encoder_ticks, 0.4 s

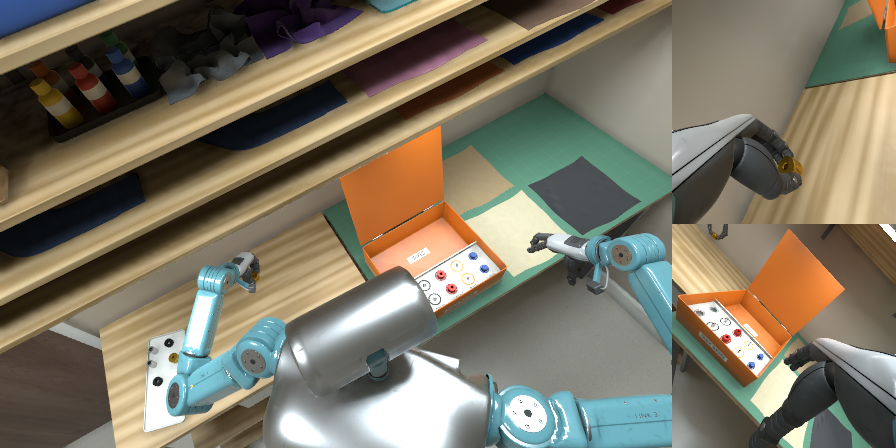R joints 88 77 -73 106 105 -64 -24, 471 -327 263, 0 0 -100, 63 78 0, 96, tips 15 -12 123, 21 106 124, 4 106 125. L joints -33 40 51 133 54 -76 12, 306 484 147, -1 0 -100, -98 -21 1, 22, tips 15 -27 124, 21 -63 126, 4 -65 125. Torso joints 306. Base. Camera -56 -77 1178, 48 29 -83, 29 -94 -16
3052,2919,1213,3254,3240,1321,1773,96,15,-12,123,21,106,124,4,106,125,1670,2507,2631,3562,2659,1178,2183,22,15,-27,124,21,-63,126,4,-65,125,306,0,0,2048

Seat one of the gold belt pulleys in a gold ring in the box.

3052,2919,1213,3253,3241,1321,1772,96,15,-12,123,21,106,124,4,106,125,1789,2642,2434,3595,2655,1183,2259,7,18,-48,117,21,-49,121,5,-58,122,306,0,0,2048
